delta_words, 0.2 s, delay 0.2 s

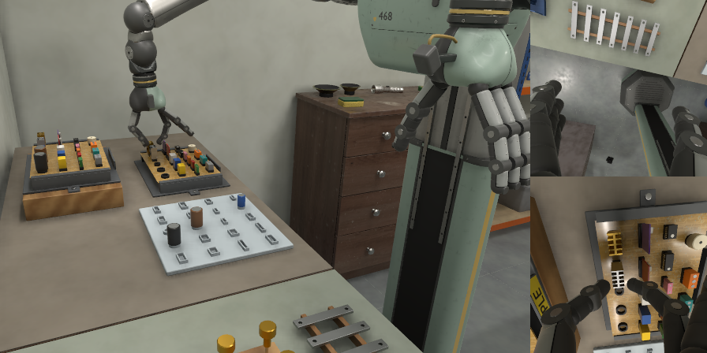R -295 352 1137, 5 100 2, 91 -6 42, 19, tips 0 -19 145, 23 101 131, 0 18 147, -23 102 130. L 228 161 492, 1 100 -1, -55 1 84, 126, tips 0 76 145, 23 -74 147, 0 -74 147, -23 -74 147. Base. Camera 433, 1 37 93, 100 -3 0

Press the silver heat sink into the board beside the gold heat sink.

R down 1 close 14t500507500i500502499m500491500r500501499 L right 0 B500500500
